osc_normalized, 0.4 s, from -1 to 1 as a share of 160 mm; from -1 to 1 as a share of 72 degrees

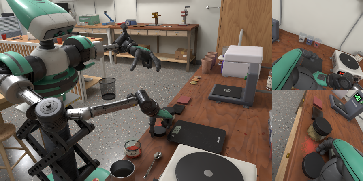R 594 65 14, 1 0 -100, 34 94 0, 77, tips 15 1 125, 23 93 125, 6 92 125, -10 40 66, -21 39 60. L 507 108 283, 36 -74 -56, -90 -43 -1, 96, tips 15 9 124, 24 -102 125, 6 -102 125, -10 -40 66, -22 -39 60. Camera 907 -681 564, -45 80 -40, 88 48 -5

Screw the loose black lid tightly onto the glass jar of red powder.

[-0.003, 0.000, 0.004, 0.000, 0.000, 0.000, -0.52, 0.000, 0.022, -0.001, 0.000, -0.032, 0.000, 0.000, -0.019, 0.000, 0.000, 0.000, 0.000, 0.000, 0.000, 0.000, 0.000, -0.001, 0.000, 0.000, 0.000, 0.000, -1.00, 0.000, 0.000, 0.000, 0.000, 0.000, 0.000, 0.000, 0.000, 0.000, 0.000, 0.000, 0.000, 0.000, 0.000, 0.000]
